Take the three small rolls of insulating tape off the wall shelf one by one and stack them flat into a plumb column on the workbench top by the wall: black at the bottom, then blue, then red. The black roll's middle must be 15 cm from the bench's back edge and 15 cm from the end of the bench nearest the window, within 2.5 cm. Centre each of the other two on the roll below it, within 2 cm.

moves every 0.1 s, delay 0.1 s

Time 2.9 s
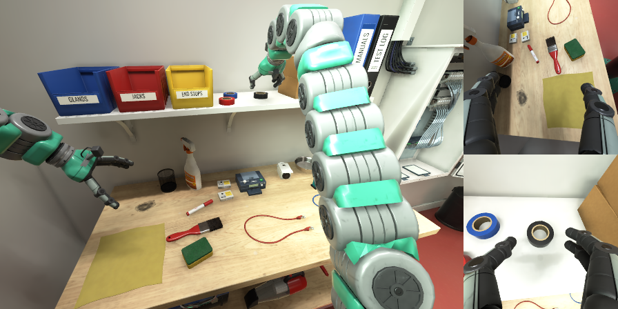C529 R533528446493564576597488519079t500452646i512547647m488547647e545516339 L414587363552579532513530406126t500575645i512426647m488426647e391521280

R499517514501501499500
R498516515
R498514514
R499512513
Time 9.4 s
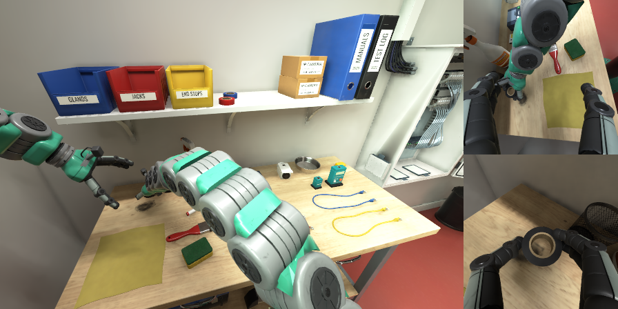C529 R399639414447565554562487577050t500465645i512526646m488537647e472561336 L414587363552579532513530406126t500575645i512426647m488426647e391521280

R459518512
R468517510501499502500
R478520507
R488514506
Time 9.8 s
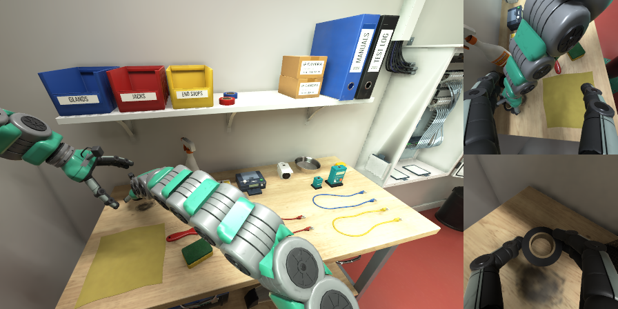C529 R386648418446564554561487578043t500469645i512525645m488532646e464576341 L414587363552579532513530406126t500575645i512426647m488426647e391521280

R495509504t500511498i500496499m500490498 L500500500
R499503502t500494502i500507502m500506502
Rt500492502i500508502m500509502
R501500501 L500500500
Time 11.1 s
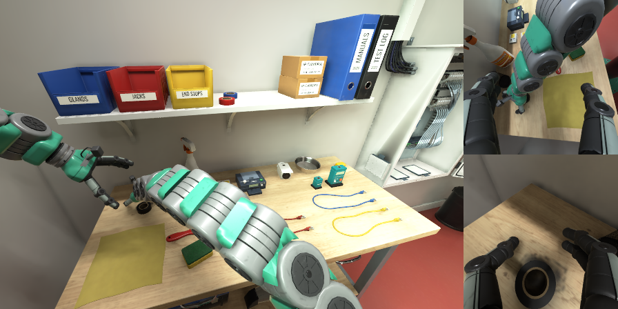C529 R393645411445563554562487578075t500453645i512545647m488545647e468565333 L414587363553579532513530405126t500575645i512426647m488426647e391521280

R519498479
R517500482
R517500483
R518499482
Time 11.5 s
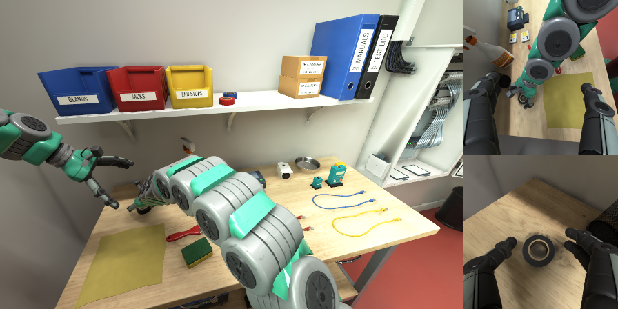C529 R400645403445563554561488578078t500452645i512547647m488546647e474560332 L414587363553579532513530406126t500575645i512426647m488426647e391521280

R517500483499500499500
R511500489
R505501494
hold
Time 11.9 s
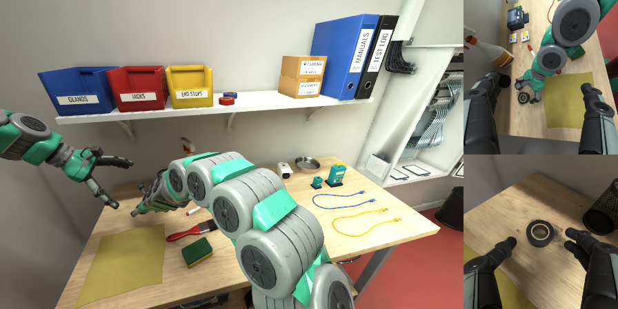C529 R407644396445564553561488578078t500452645i512547647m488546647e481556330 L414587363552579532513530406126t500575645i512426647m488426647e391521280

hold
R499501500
R495505503
R492509506
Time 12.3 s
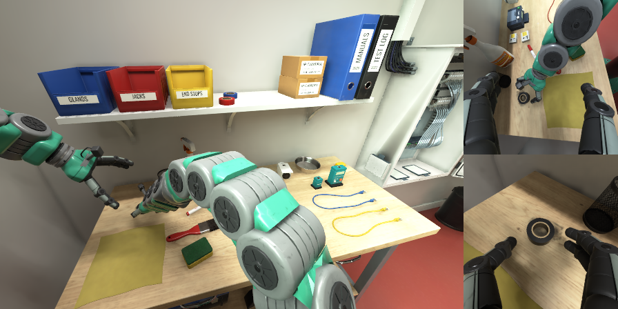C529 R407645396445564553561488578078t500452645i512547647m488546647e480557331 L414587363552579532513530406126t500575645i512426647m488426647e391521280

R490512508
R490514508
R491513508
R492509508501500500500
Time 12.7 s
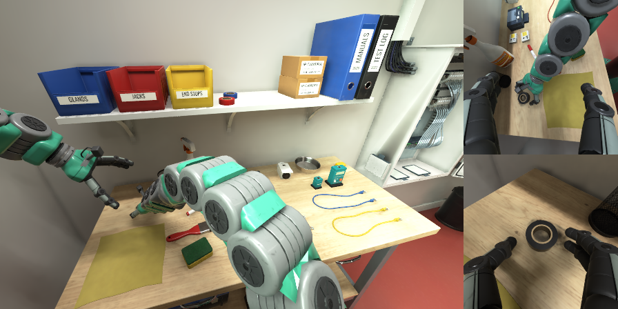C529 R403650400445565553561488578078t500452645i512547647m488546647e476562334 L414587363552579532513530406126t500575645i512426647m488426647e391521280

R494506506
R496505504
R498503502
hold
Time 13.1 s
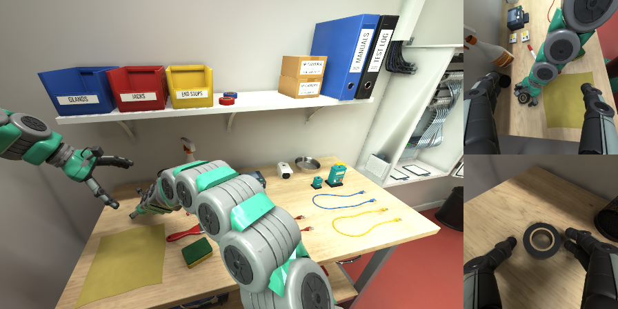C529 R400653402445564554561487578078t500452645i512547647m488546647e474565335 L414587363552579532513530406126t500575645i512426647m488426647e391521280

hold
Rt500504500i500497500m500498500
Rt500509500i500492500m500492500
Rt500512500i500488500m500488500
Rt500512500i500488500m500488500
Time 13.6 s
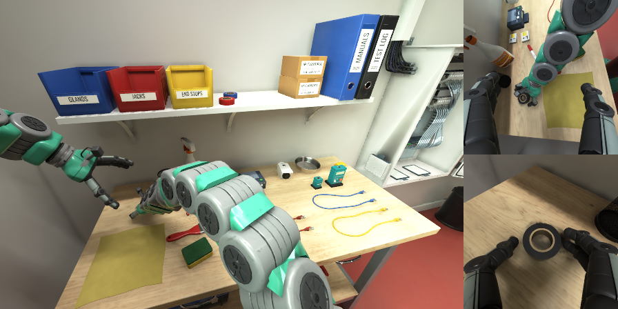C529 R400653402445564554561487578065t500459645i512541647m488540647e474565335 L414587363552579532513530406126t500575645i512426647m488426647e391521280

Rt500502500i500498500m500499500
Rt500510499i500493499m500493499
Rt500518495i500488497m500486497
Rt500524493i500482496m500480496
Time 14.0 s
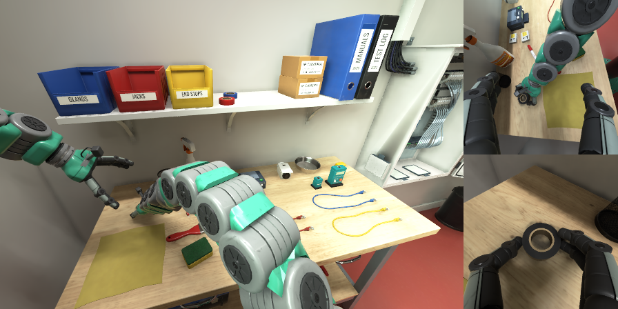C529 R400653402445564554561487578054t500465645i512534646m488537647e474565335 L414587363552579532513530406126t500575645i512426647m488426647e391521280

R500499500t500520494i500487497
R500492500i500491498m500475495
R500486501t500514497i500498500m500478496
R500489500t500511498i500502501m500480497
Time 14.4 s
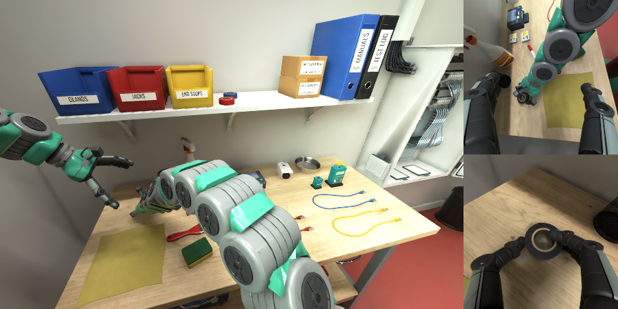C529 R400650402445564553561487578043t500469644i512518643m488540647e473563334 L414587363552579532513530406126t500575645i512426647m488426647e391521280

Rt500509499i500505502m500482498
Rt500508499i500505502m500484498
Rt500507499i500505501m500485498
R499499501t500507499i500504501m500486498
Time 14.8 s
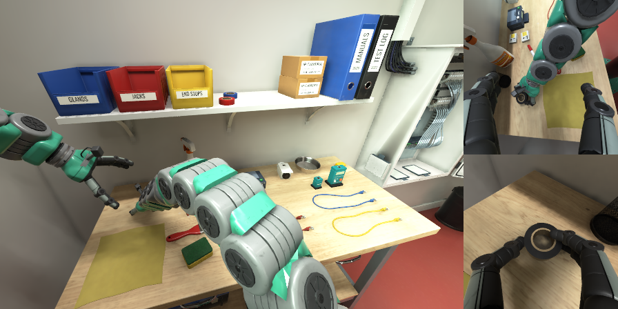C529 R400649402445564554561487578047t500468645i512523645m488539647e473562333 L414587363552579532513530406126t500575645i512426647m488426647e391521280

R495495506t500507499m500487498
R490493512m500485498
R486494514m500484498
R485496515
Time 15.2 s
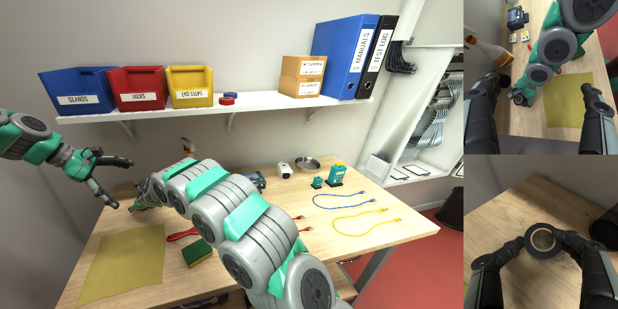C529 R396647406445564554561487578048t500467645i512525645m488538647e469564332 L414587363552579532513530406126t500575645i512426647m488426647e391521280

R485500514
R483500517
R480502518t500509498m500486498
R480503518
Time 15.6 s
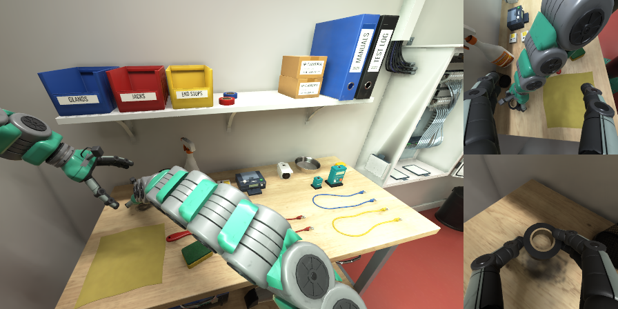C529 R390648413446565554561487578049t500466645i512526646m488538647e466572335 L414587363552579532513530406126t500575645i512426647m488426647e391521280

R484505515
R491505510
R495504505
R499503502
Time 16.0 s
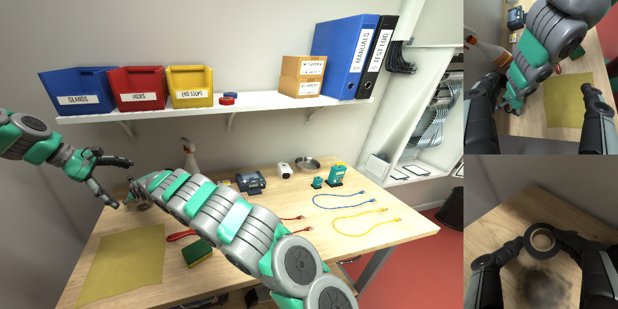C529 R385650417446565553561487578049t500466645i512526646m488538647e464577340 L414587363552579532513530406126t500575645i512426647m488426647e391521280

hold
hold
R501503501
R502506501
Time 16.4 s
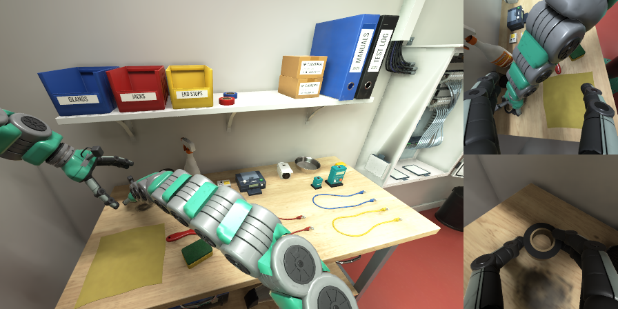C529 R385651417445564554561487578049t500466645i512526646m488538647e464578341 L414587363552579532513530406126t500575645i512426647m488426647e391521280

R502507501
R502506500
R501504500
R500503500
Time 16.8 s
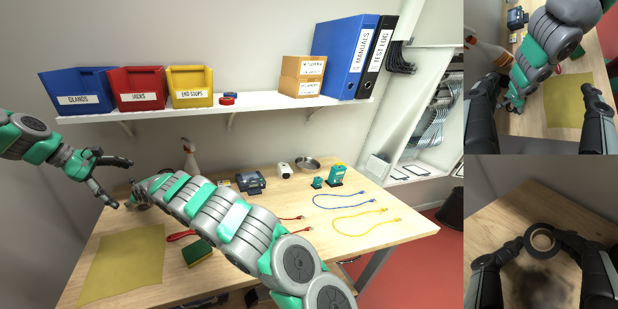C529 R386653418445564554561487578049t500466645i512525645m488538647e464579341 L414587363552579532513530406126t500575645i512426647m488426647e391521280

hold
hold
R500500500500500500500
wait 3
R500500500
hold
hold
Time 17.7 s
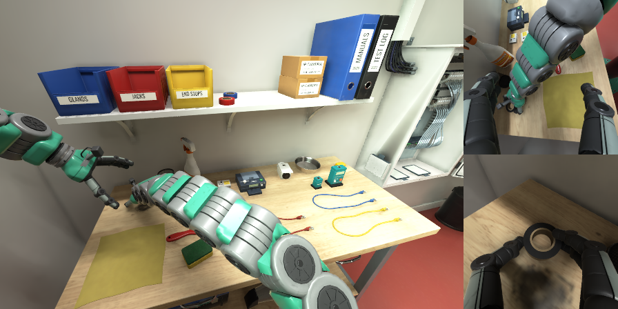C529 R386653417445564554561487578049t500466646i512525645m488538647e464579341 L414587363552579532513530406126t500575645i512426647m488426647e391521280

hold
Rt500507499i500499500m500490499
Rt500502500i500499500m500497500
Rt500499500i500501500m500501500
Rt500499500i500502500m500501500
Rt500498500i500503500m500502500
Rt500497500i500504500m500502500
Rt500493500i500509501m500506500
Rt500489500i500518501m500511500
Rt500490500i500517501m500509500
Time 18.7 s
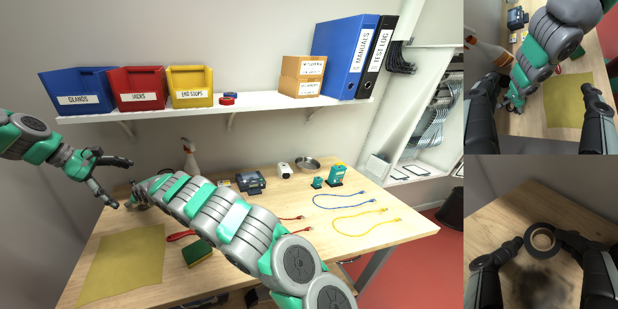C529 R386653417445564554561487578060t500461646i512532646m488543647e464579341 L414587363552579532513530406126t500575645i512426647m488426647e391521280

Rt500492500m500504499
Rt500494500m500499500
Rm500498500
R501499499t500496500m500498500
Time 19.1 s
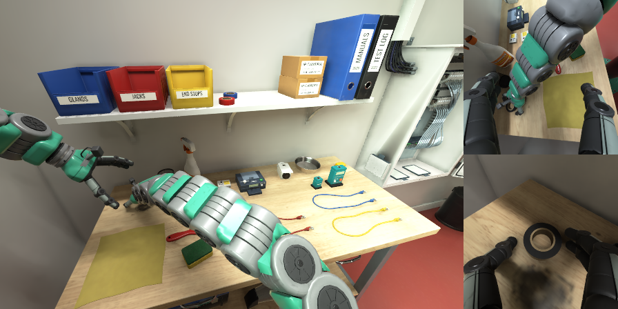C529 R386653418445564554561487578079t500452646i512546647m488548647e464579341 L414587363552579532513530406126t500575645i512426647m488426647e391521280

R507495494
R514488488t500499500
R522480485t500502500e508471478
R529473484499501500500
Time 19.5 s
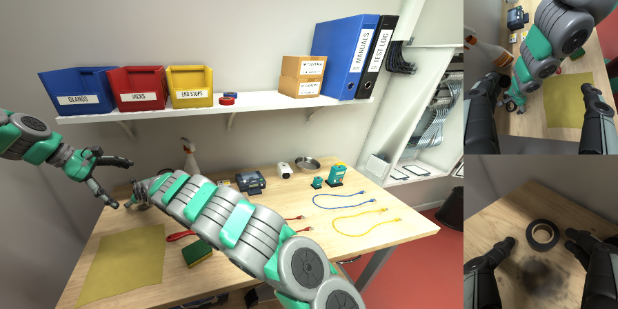C529 R392648413445564554561487578080t500450646i512546647m488547647e467572335 L414587363553579532513530405126t500575645i512426647m488426647e391521280

R533467483499502500500
R536464484500502499500 L500500500
R538464484499502499500t500501500
R538462485499503499500
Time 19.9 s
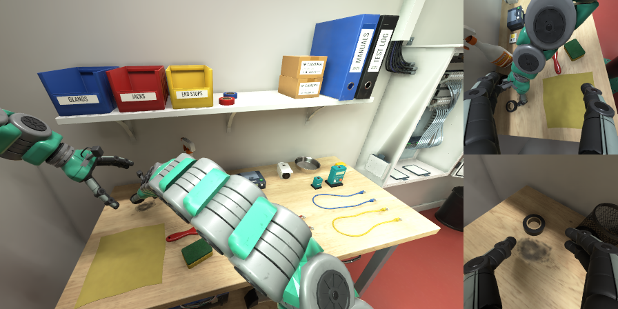C529 R406633407446564555563487576079t500451646i512546647m488547647e475554325 L414587363553579532513530405126t500575645i512426647m488426647e391521280

R538462488499503499500
R539462489499503499500
R539460491500504500500
R538460492500504499500
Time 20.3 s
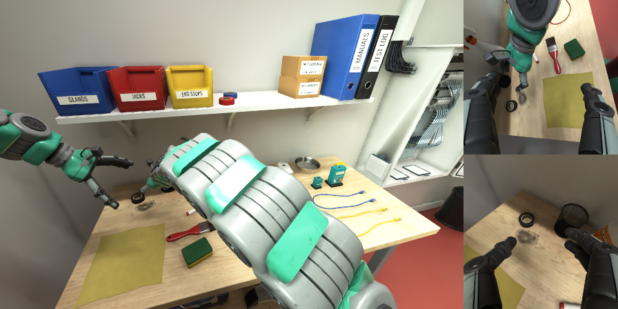C529 R423616402449563558567488573078t500452646i512546647m488547647e487539315 L414587363553579532513530405126t500575645i512426647m488426647e391521280

R538461493499504499500
R538463493499504499500
R538461494499504499500
R537461495499504499500
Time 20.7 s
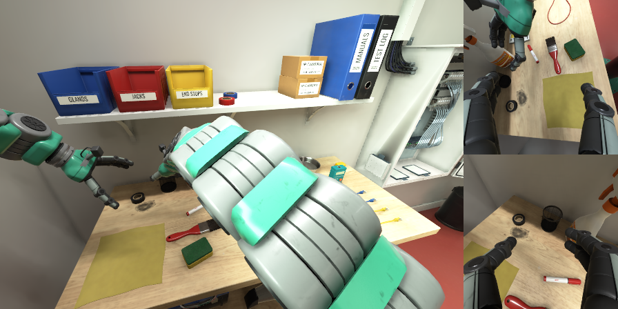C529 R439599399452564560571488569078t500452646i512546647m488547647e496529304 L414587363553579532513530405126t500575645i512426647m488426647e391521280

R538460496500505499500
R538461496499505499500
R539460497499505500500
R539462498499506500500
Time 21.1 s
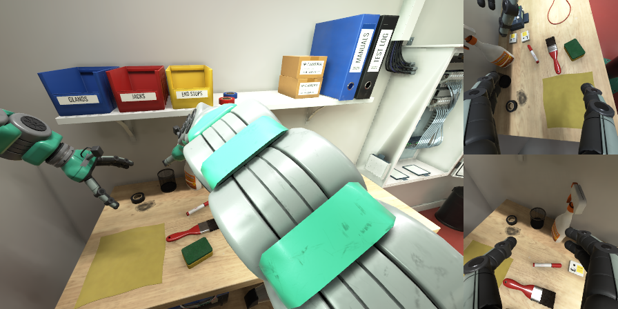C529 R453584397456564563575488565078t500452646i512546647m488547647e501523296 L414587363553579532513530405126t500575645i512426647m488426647e391521280

R539460499500506500500
R538462499500506499500
R538461500500506499500
R537460501499506500500e510488491
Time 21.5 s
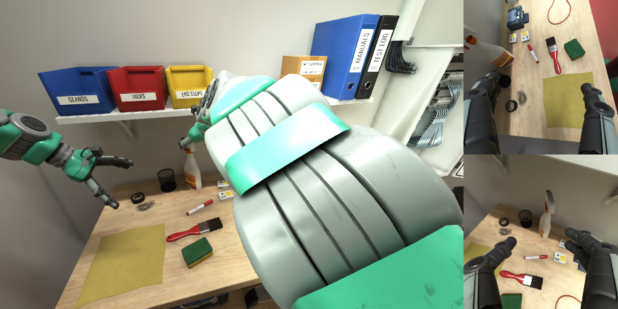C529 R472565397463564567581487557078t500452646i512546647m488547647e510515288 L414587363552579532513530405126t500575645i512426647m488426647e391521280

R537461504499506500500
R538463508500506500500
R537463512500506500500
R536464517500507500500
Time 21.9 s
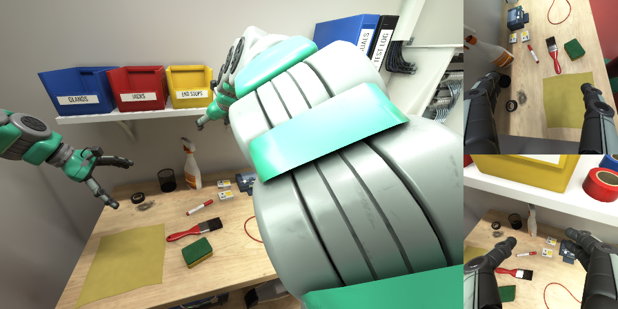C529 R489548400469565570586488549078t500452646i512546647m488547647e516510288 L414587363552579532513530406126t500575645i512426647m488426647e391521280

R534466523500506500500
R532468530500506500500
R527472534500505500500
R521474537501505500500
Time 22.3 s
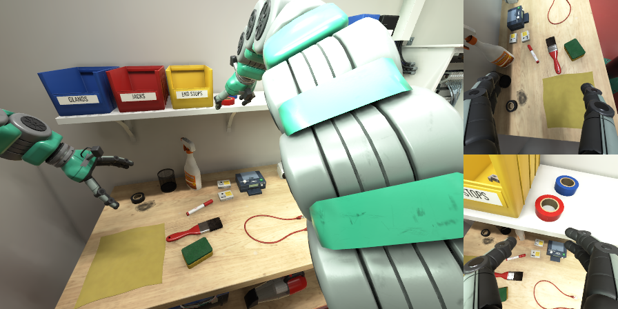C529 R503534411476565572590488541078t500452646i512546647m488547647e524506301 L414587363552579532513530406126t500575645i512426647m488426647e391521280

R513482536501504500500
R504488532
R499493530501501501500
R497495529501502501500
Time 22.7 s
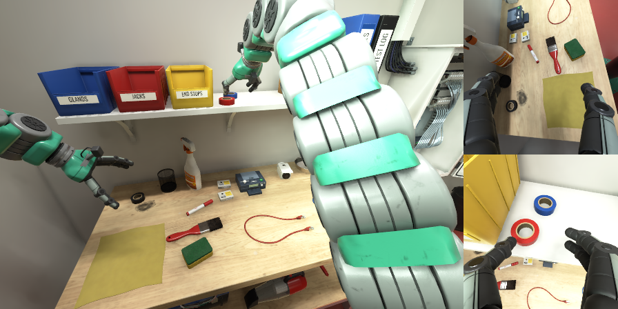C529 R507528426479565573592488537078t500452646i512546647m488547647e532509318 L414587363552579532513530406126t500575645i512426647m488426647e391521280

R495497527e511513537
R492502526e507515537
R490504526500500500500e503518538
R492504524e499520537
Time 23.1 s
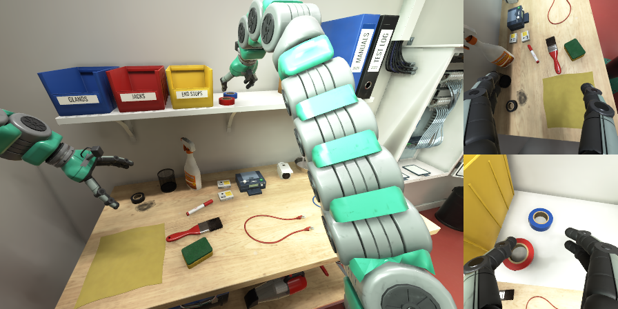C529 R504527437480565573593488536078t500452646i512546647m488547647e536516336 L414587363552579532513530406126t500575645i512426647m488426647e391521280

R492506524501501500500e496523536
R495505517501501501500e495516524
R496505509e495506509
Re497499500
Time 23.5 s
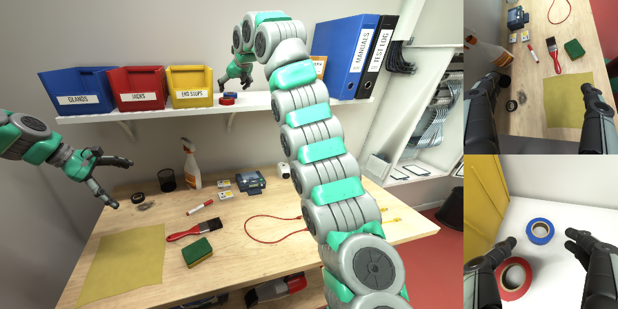C529 R502530444481565574593488535078t500452646i512546647m488547647e534523346 L414587363552579532513530406126t500575645i512426647m488426647e391521280

R500499501
hold
hold
R500500500
hold
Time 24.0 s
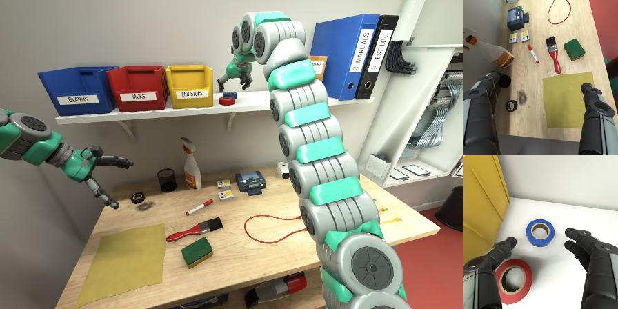C529 R502530445481564574593488535078t500452646i512546647m488547647e534523346 L414587363552579532513530406126t500575645i512426647m488426647e391521280

R499501502e497499500
R497505507e494500501
R496509511e492503505
R496512513500500499500e494508509
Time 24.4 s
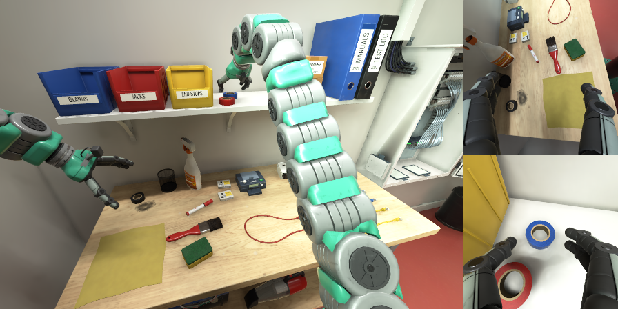C529 R501532447480564574593488535078t500452646i512546647m488547647e532523348 L414587363552579532513530406126t500575645i512426647m488426647e391521280

R497513513e497511511
R496512512
R498509510
R498506507e497501502
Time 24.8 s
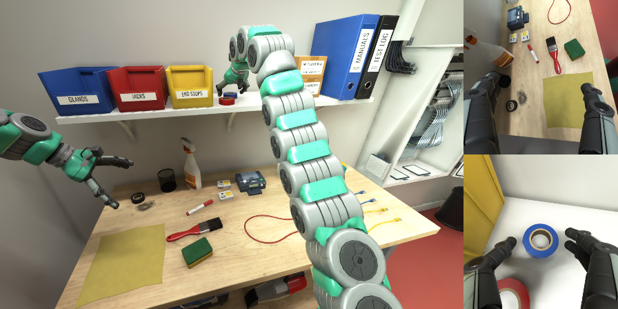C529 R499536452481565574593487535078t500452646i512546647m488547647e531529353 L414587363552579532513530406126t500575645i512426647m488426647e391521280

R499504504
R499502502
hold
hold
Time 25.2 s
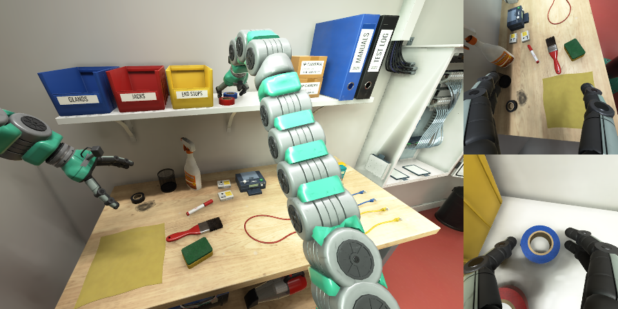C529 R499538454481565574593487535078t500452646i512546647m488547647e530529353 L414587363552579532513530406126t500575645i512426647m488426647e391521280

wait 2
Rt500504500i500496500m500496500
Rt500509500i500490500m500490500
Rt500511500i500488500m500488500
Rt500510500i500488500m500488500
Rt500509500i500495500m500495500
